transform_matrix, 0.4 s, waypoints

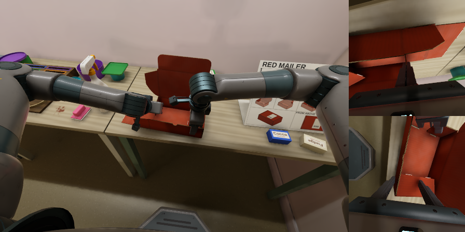R 525 -33 847, 28 1 -96, 96 -2 28, 83. L 618 158 829, 68 -6 -73, 9 100 0, 2. Base. Camera 127 9 1348, 65 7 -76, 11 -99 0
right matrix: 0.018 0.960 0.278 0.525 1.000 -0.021 0.011 -0.033 0.016 0.278 -0.961 0.847; gripper: 0.083
left matrix: -0.726 0.090 0.682 0.618 0.064 0.996 -0.064 0.158 -0.685 -0.003 -0.729 0.829; gripper: 0.002
base: 0.000 0.000 0.000

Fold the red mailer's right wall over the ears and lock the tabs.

right matrix: -0.305 0.933 0.193 0.510 0.950 0.311 -0.001 -0.053 -0.061 0.183 -0.981 0.829; gripper: 0.103
left matrix: -0.725 0.103 0.681 0.617 0.073 0.995 -0.073 0.157 -0.684 -0.003 -0.729 0.809; gripper: 0.000
